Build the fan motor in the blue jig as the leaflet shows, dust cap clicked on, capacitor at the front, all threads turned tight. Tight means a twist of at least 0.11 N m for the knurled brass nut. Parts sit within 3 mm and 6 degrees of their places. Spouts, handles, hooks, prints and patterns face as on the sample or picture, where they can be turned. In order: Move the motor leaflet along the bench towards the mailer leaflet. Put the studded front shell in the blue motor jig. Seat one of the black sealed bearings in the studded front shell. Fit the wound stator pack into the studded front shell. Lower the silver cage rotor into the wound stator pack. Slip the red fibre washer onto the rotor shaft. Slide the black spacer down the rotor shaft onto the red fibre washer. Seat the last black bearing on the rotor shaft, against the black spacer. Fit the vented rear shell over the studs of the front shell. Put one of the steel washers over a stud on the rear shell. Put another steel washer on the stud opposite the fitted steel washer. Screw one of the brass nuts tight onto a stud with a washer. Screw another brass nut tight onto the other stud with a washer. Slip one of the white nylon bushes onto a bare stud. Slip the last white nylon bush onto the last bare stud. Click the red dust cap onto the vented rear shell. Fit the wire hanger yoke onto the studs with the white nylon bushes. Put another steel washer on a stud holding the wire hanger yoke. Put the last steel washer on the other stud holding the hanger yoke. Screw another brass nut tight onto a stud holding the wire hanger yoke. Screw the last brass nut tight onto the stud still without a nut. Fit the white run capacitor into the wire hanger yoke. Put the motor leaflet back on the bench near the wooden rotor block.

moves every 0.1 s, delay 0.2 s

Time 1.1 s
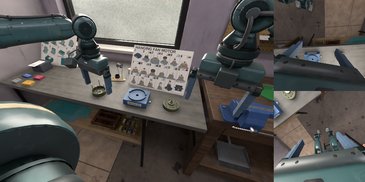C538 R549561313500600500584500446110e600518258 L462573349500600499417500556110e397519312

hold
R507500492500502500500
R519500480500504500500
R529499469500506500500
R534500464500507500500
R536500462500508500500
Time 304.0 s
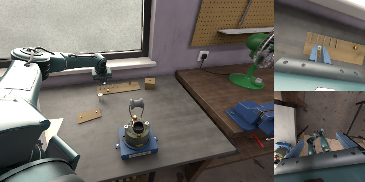C538 R598564262500600501558500418110e627530195 L447616420492591540598500521014e419541335

L525489461499519500500e478499484
L525490461500519500500e480499484
L525493461500520500500
L525495461499520500500
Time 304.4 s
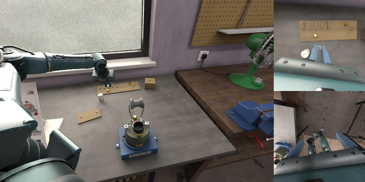C538 R598564262500600501558500418110e627530195 L457610404503591540600500494014e408539328

L525496462499519500500
L525497462500519500500
L525498461500519500500
L524499462499518500500
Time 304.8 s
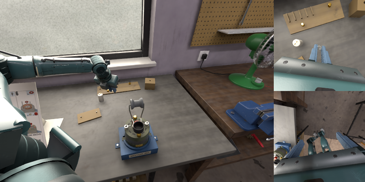C538 R598564262500600501558500418110e627530195 L468607387514591538594500466014e402539323

L522503466499516500500
L518508472499514499500
L510507484500508499500
L504503494
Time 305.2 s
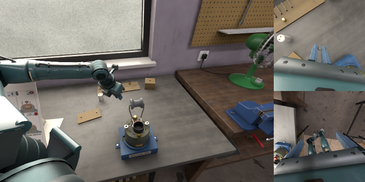C538 R598564262500600501558500418110e627530195 L478607372523592533582500443014e400540321

hold
hold
hold
B495505500
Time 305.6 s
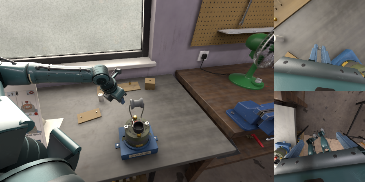C538 R598564262500600501558500418110e627530195 L481608367526591531578499437014e400541320

B487513500
L498500500 B479521500
B474526500
B473527500
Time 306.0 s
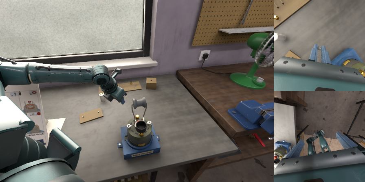C538 R598564262500600501558501418110e628530195 L480608367526591531578500437014e400541321

B477523500
B485515500
hold
hold
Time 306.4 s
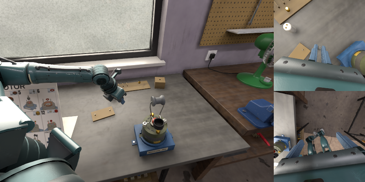C538 R599564262501600501557500418110e629530195 L481609367526591532578499437014e401541321

hold
hold
hold
hold
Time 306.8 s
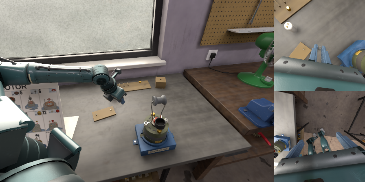C538 R598564262500600501558500418110e627530195 L480609367526591531578500437014e399541320

hold
L507487489500505500500
L514474477500511500500
L520465469500515500500
